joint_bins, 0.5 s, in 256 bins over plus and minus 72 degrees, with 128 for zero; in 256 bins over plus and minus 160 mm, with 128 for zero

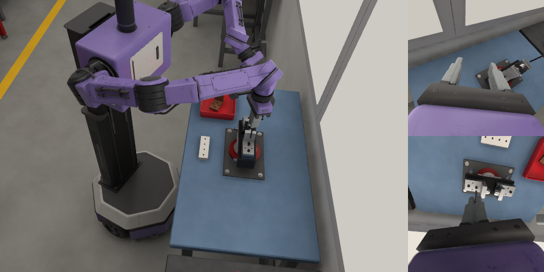R joints 115 8 71 63 -26 -108 41, 573 -21 1102, -1 0 -100, -68 73 1, 4. L joints 109 74 74 135 30 65 47, 532 204 1085, 80 -18 -58, -21 -98 0, 60. Torso joints 773. Base. Camera 761 -841 1980, -26 59 -76, 87 48 7

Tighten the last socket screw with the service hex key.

114 129 151 126 115 110 37 1 128 128 128 128 128 128 128 162 129 128 128 128
